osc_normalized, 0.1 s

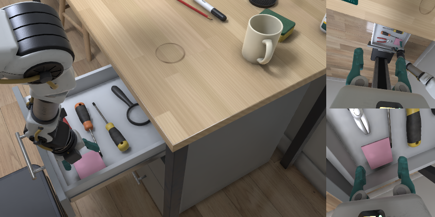R 341 -58 559, 28 1 -96, 96 -1 28, 72. L 470 172 1012, 0 0 -100, 0 -100 0, 72. Camera 292 -545 1336, 32 52 -79, 86 -51 1

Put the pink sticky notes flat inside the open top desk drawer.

[0.002, -0.020, 0.122, 0.000, 0.000, 0.000, -1.00, 0.000, 0.000, 0.000, 0.000, 0.000, 0.000, -1.00]
